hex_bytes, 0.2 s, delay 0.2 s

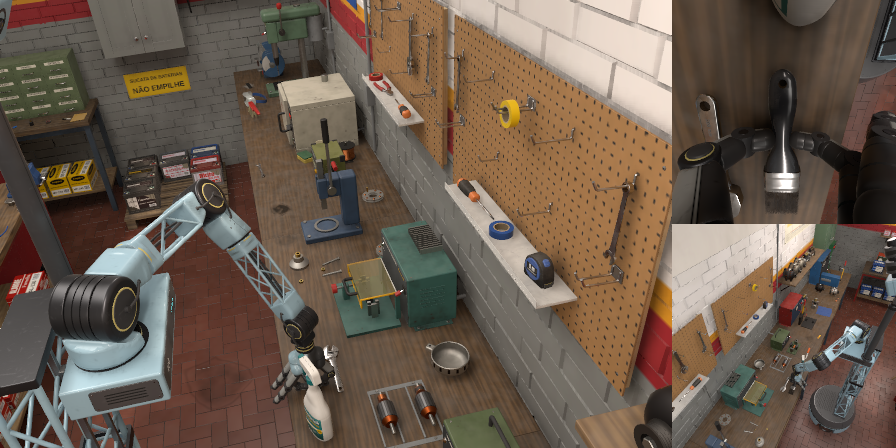R -224 1474 1328, -1 100 0, -98 -1 -19, 15, tips 0 -22 156, 30 117 164, 0 16 158, -30 117 164. Camera 1476, -5 54 84, 100 10 0

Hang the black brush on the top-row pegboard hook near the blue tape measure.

7DA7F577A800800800FFF8007AD83E8007B082E80087186F8007B382E
